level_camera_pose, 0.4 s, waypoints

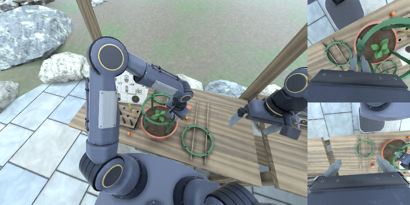R 346 418 190, 0 100 0, -96 0 28, 110. L 116 612 333, -2 100 0, -68 -1 73, 11. Base. Camera 901, 0 81 58, 100 0 0
R587604298500600500404500528110 L529653333498600500432499573011 B500500500

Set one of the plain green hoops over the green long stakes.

L529653333498600500431498573035
